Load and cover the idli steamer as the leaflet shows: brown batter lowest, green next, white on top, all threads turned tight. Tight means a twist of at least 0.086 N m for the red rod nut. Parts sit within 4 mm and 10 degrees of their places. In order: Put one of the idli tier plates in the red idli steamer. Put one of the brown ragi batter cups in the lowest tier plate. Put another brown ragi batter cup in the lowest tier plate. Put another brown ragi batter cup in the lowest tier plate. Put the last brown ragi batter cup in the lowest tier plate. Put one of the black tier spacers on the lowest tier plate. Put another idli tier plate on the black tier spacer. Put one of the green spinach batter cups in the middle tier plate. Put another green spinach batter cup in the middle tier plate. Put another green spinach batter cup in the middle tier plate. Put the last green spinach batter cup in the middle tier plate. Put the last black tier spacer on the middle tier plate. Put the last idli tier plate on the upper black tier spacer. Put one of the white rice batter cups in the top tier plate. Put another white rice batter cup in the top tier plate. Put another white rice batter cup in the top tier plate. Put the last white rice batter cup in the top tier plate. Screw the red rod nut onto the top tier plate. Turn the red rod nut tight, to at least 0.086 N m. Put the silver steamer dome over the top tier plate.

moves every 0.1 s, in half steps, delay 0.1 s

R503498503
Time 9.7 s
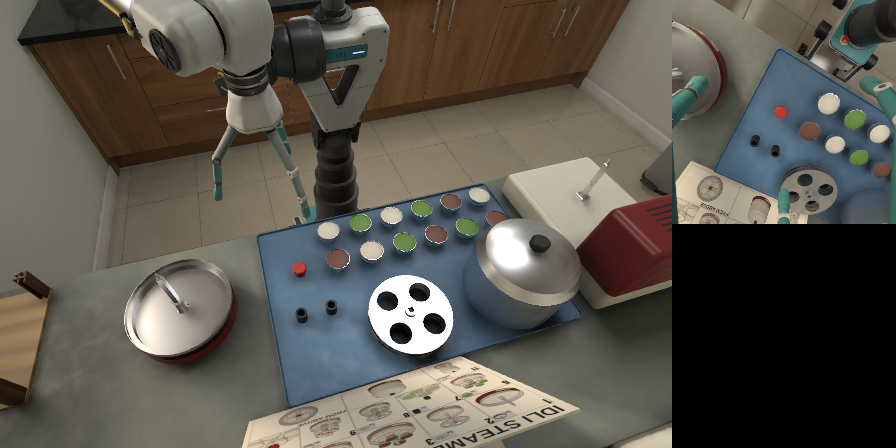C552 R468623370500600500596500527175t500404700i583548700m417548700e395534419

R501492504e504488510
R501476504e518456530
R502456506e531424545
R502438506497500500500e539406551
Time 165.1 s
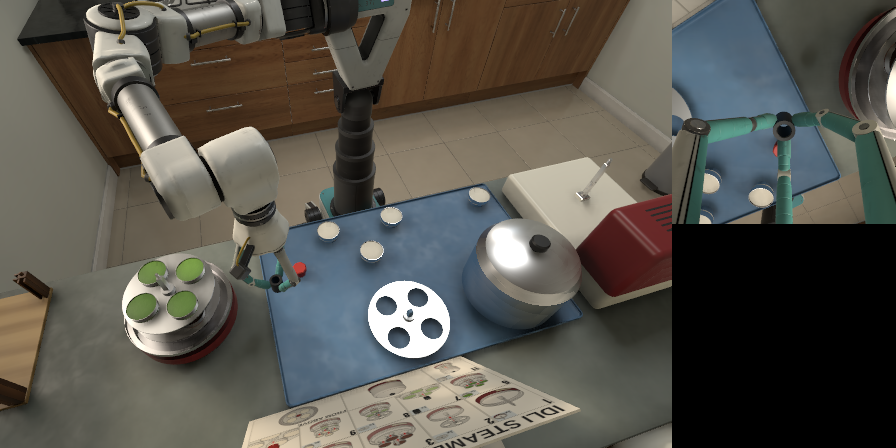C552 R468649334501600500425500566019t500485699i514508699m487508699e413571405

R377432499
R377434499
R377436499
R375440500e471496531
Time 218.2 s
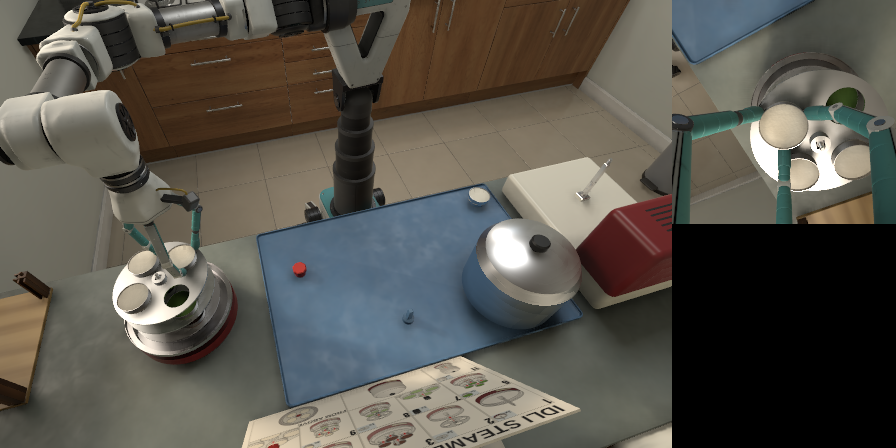C552 R426643342500600501436500423048t500468699i527516700m475515699e392579425

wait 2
Rt500506499i491495498m508497498
Rt500502500i497498500m503499500
Rt500499500i501500500m499500500
Rt500499500i501501500m499501500
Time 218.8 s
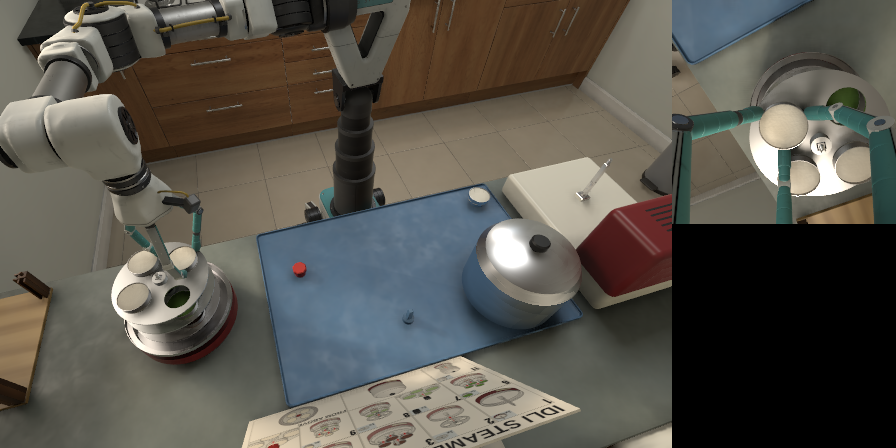C552 R426644342500600500436500423049t500468699i527516700m475515699e392579425

Rt500498500i502501500m498501500
Rt500498500i502501500m498501500
Rt500495500i505503500m494503500
Rm494503500
hold
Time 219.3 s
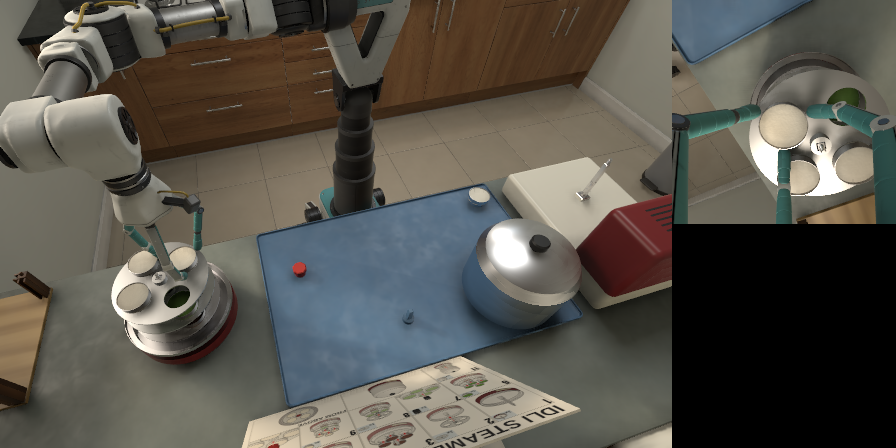C552 R426644342500600500436500423059t500463699i531518700m470517700e392579425

hold
R501496504m498501500
R501486504
R504472505m498502500
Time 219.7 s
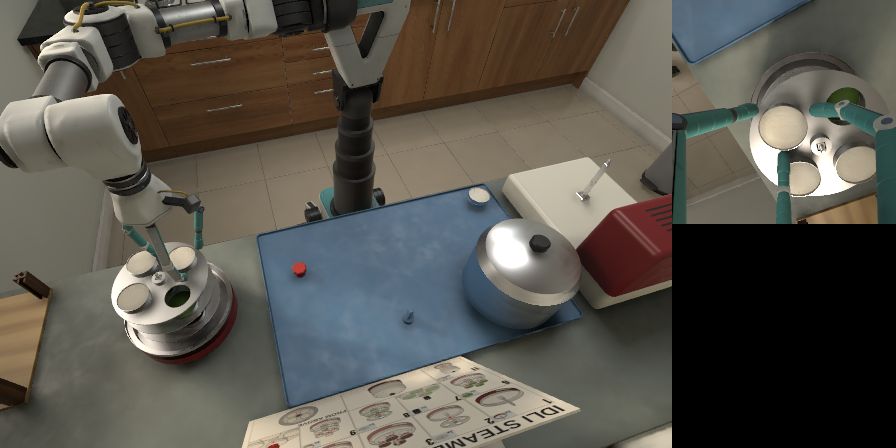C552 R426644342500600500436500423064t500461699i533519700m467519699e392579425

R511456506500506500500m499501500
R525448513500512500500
R555456526500520500500m501500500e506486495
R585470540500526500500e506484495
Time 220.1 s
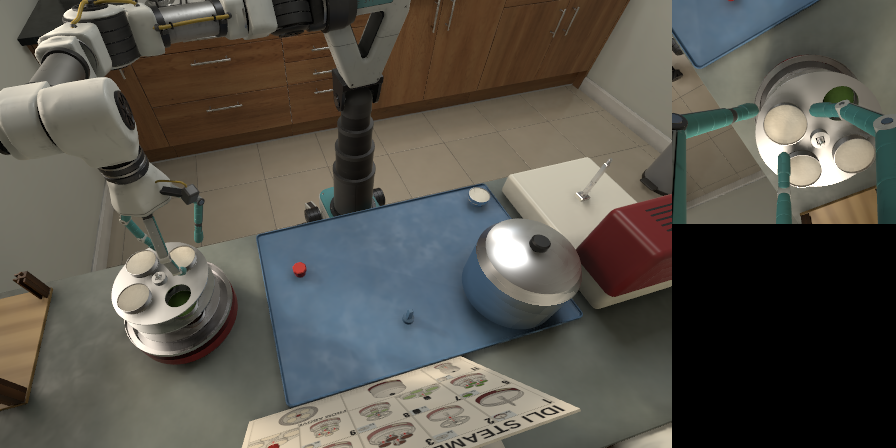C552 R428638343500600500433500425065t500461699i533519700m466520699e393578424

R610488550500532500500
R625500555500536500500
R631508558500536500500
R632512560500536500500
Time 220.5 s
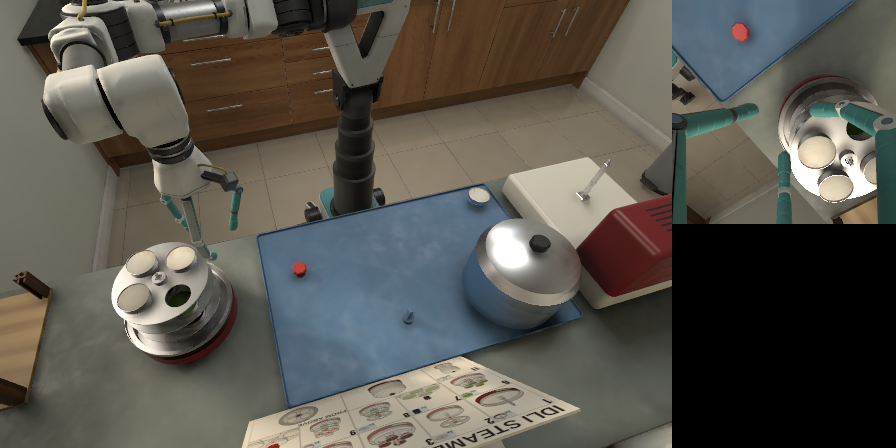C552 R445636350499600500422500438065t500461699i533519700m467520699e394576423

R634514558500534500500e526480472
R632516560502534499500
R632518560500534497500
R632518560500534497500
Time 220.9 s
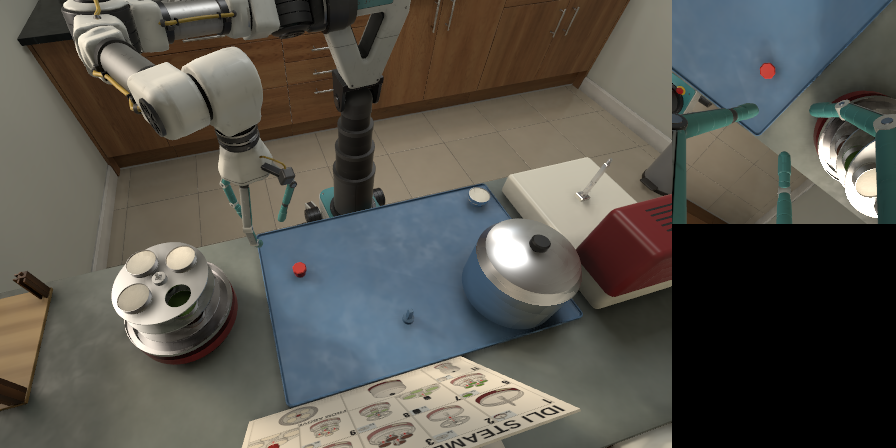C552 R466639359499600500411499454065t500461699i533519700m467520699e399573418

R632520560500534497500
R632520560500534497500e560472450
R632522560502534499500
R631520558500534500500
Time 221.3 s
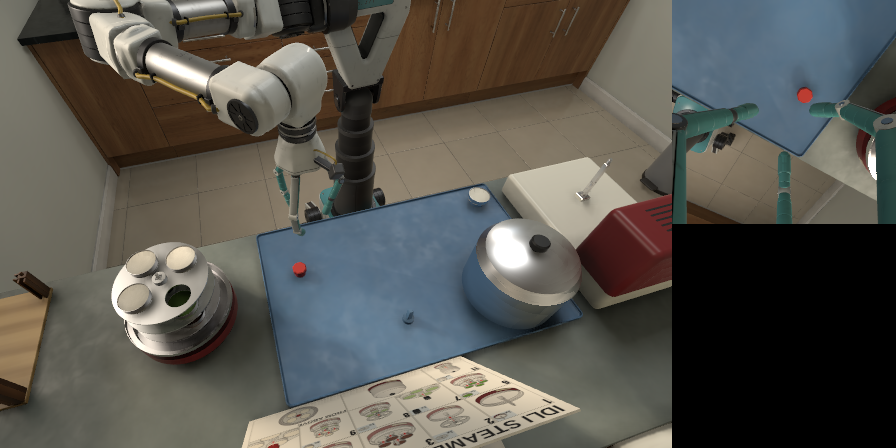C552 R486642368500600500404500471065t500461699i533519700m467520699e407568410

R632522560500534500500
R634520558500534497500
R632522560500534497500e594478450
R631522558500534497500e604480452
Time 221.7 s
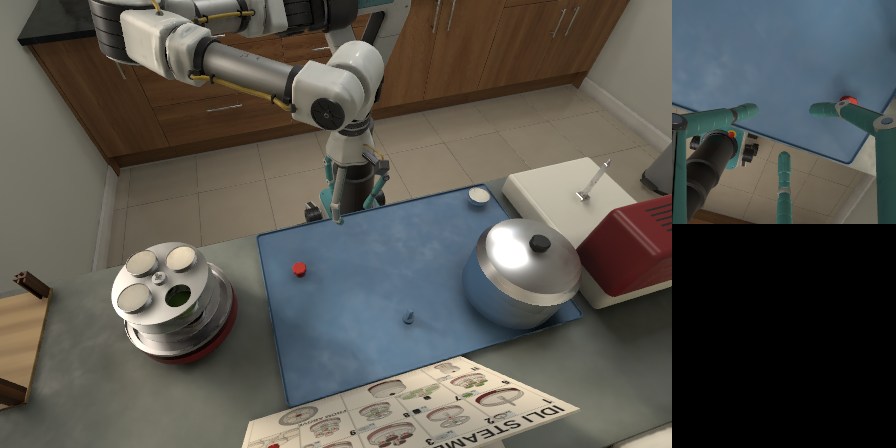C552 R507646376499600500401499489065t500461699i533519700m467520699e421564400

R631522558499534498500e612478455
R632522560500534500500e618482458
R632520560499534498500e623484464
R632520560500532497500e625490470
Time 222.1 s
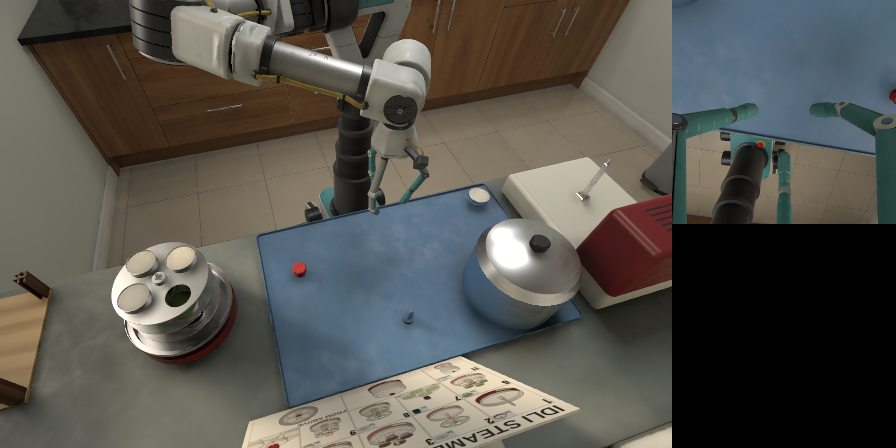C552 R528649385499600500400499508065t500461699i533519700m467520699e440559392

R631522558500532497500
R631522558500532497500
R631522558500534500500
R632524560500534500500
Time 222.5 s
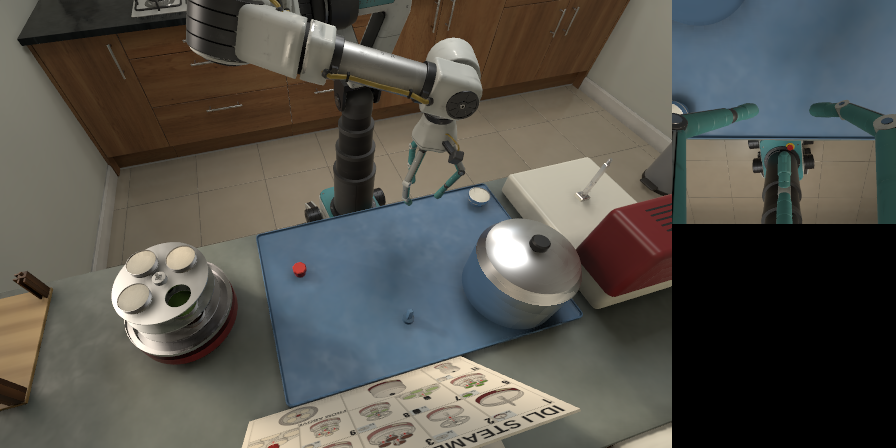C552 R549653394500600500403500526065t500461699i533519700m467520699e461558388

R632526560499534498500e636506503
R629528560499534498500e635508512
R629530560499536498500e633512519
R625532558500536497500e626520523
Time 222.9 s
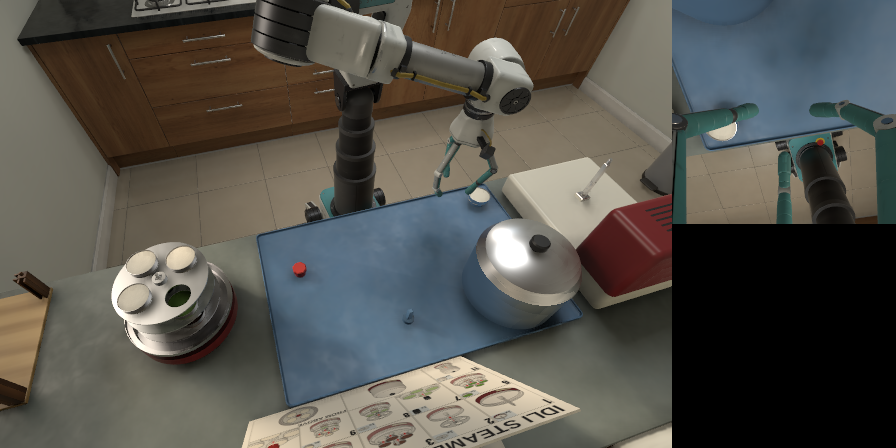C552 R569658402499600500410499543065t500461699i533519700m467520699e484558388

R616536553500534497500
R600538545500530497500
R573536535499524498500
R547530523499518498500
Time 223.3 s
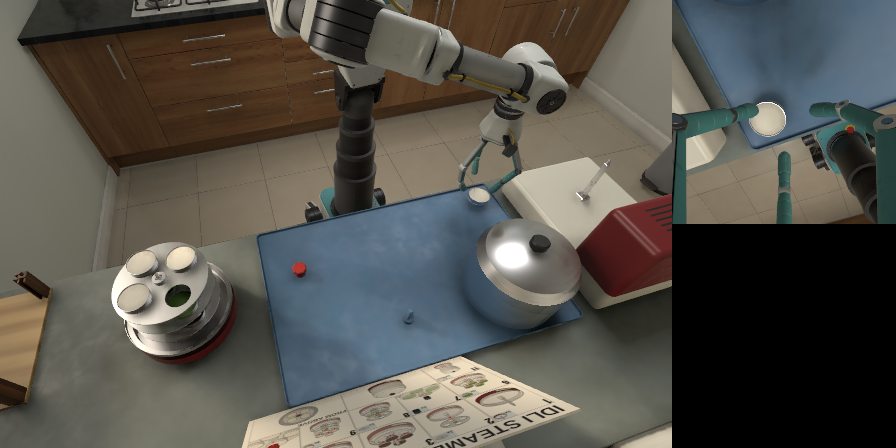C552 R587663410500600500419499559065t500461699i533519700m467520699e503561392

R525520513
hold
hold
hold
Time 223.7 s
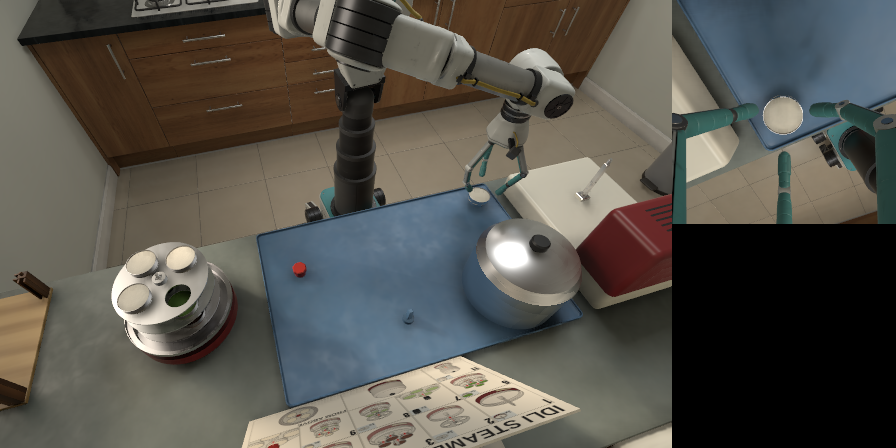C552 R592667412500600500423500564065t500461699i533519700m467520699e510564394

hold
R501508504
R502520506
R502538506
R503548503t500502500i499499500m501499500
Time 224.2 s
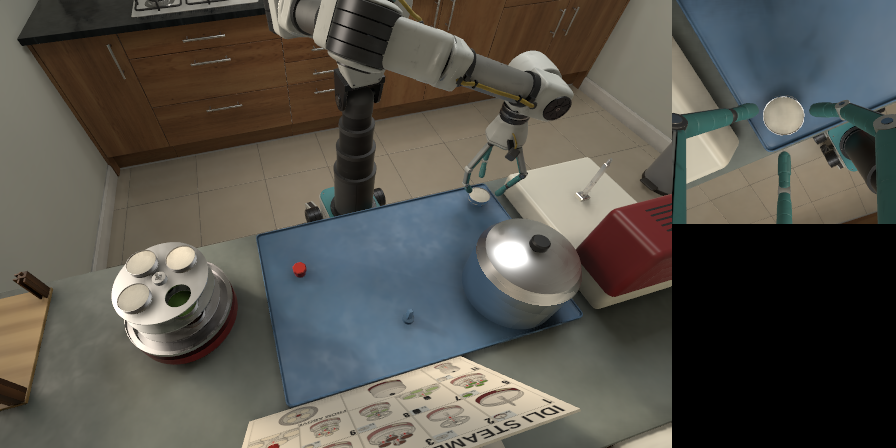C552 R592669412500600500423500564065t500461699i533519700m467520699e510565393

R503548503t500504499i494496498m505496499
R501538502t500501500i499499500m501499500
R500524503
R500512503
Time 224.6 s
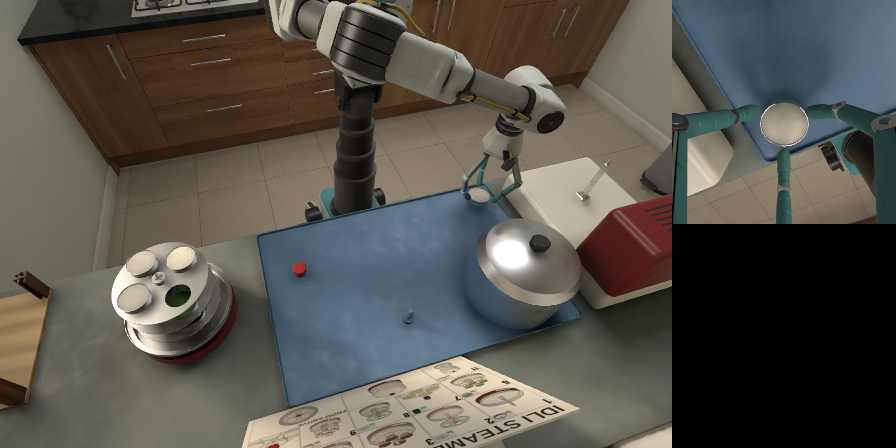C552 R592676412500600500423500564059t500464699i530517699m469518699e512569393

hold
Rt500502500i497498500m502499500
Rt500505500i495497500m504498500
hold
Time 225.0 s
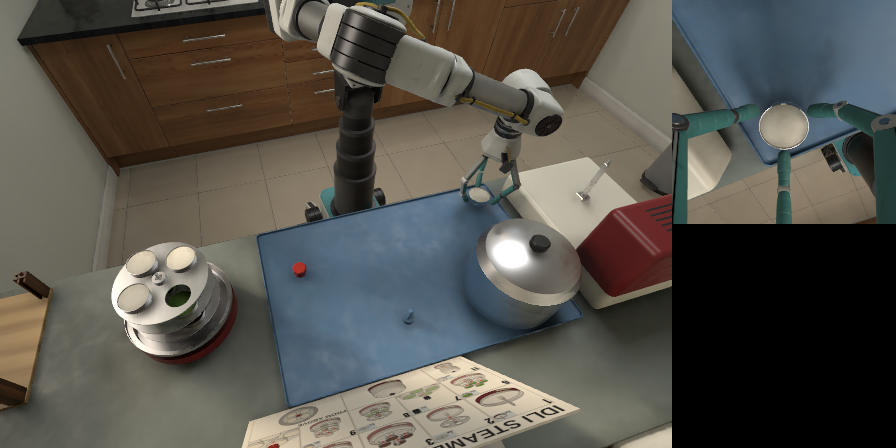C552 R592677412500600500423500564059t500464699i530517700m469518699e512570393

Rt500505500i495497500m504498500
Rt500500501i499500500m504497500
Rt500499500m504497500
Rt500502500i496498499m502499500
